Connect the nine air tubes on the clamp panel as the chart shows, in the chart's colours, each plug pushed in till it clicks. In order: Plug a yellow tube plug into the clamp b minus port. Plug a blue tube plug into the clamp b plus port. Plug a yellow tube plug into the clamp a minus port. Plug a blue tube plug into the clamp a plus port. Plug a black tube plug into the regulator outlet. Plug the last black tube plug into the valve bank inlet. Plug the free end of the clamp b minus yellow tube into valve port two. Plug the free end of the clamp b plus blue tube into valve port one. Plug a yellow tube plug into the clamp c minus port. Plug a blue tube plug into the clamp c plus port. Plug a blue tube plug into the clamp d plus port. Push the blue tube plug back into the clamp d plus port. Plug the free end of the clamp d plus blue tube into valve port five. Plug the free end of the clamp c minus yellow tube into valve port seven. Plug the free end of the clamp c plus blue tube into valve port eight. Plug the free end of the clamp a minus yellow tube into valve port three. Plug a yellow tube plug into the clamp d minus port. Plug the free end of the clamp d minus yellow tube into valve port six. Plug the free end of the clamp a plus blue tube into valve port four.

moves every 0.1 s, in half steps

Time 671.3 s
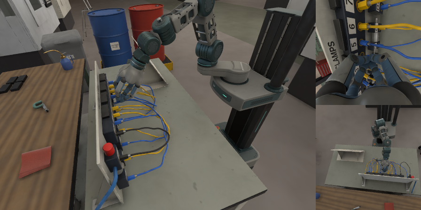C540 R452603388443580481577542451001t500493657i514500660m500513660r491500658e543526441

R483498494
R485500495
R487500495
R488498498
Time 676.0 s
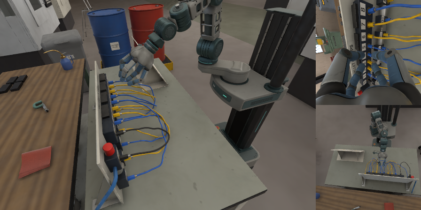C540 R462586402431568476569552449033t500474658i526500657m500526657r474500657e560519460

R524470589
R518476592501502496500
R513482595
R506488597
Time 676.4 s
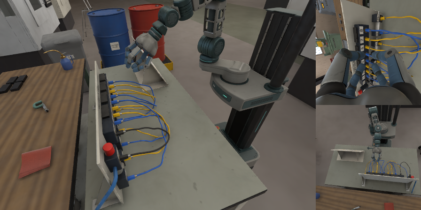C540 R466581422432570477569551449033t500474658i526500657m500526657r474500657e570518473

R503494584500500498500
R499496561
R498498536500500498500
R498500520
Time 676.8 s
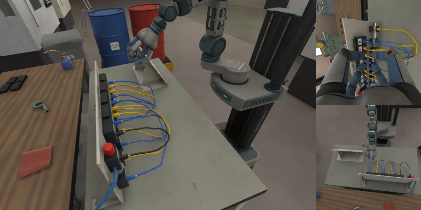C540 R466580435433570477570550449033t500474658i526500657m500526657r474500657e574518478

R498500512
hold
R500500502
hold
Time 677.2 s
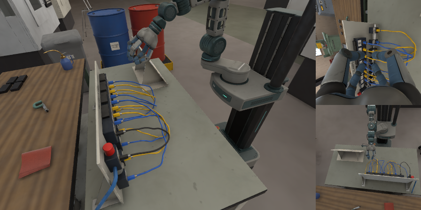C540 R466580437433571477570550449033t500474658i526500657m500526657r474500657e575518479

hold
hold
hold
hold
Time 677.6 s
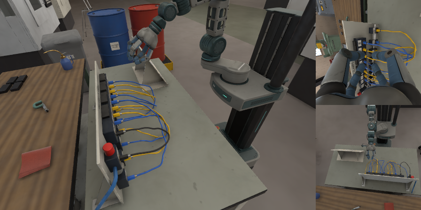C540 R466580437433571477570550449033t500474658i526500657m500526657r474500657e575518479

hold
hold
hold
hold
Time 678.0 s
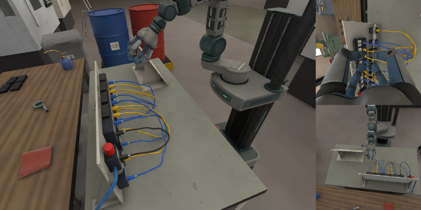C540 R466580437433571477570550449033t500474658i526500657m500526657r474500657e575518479

done
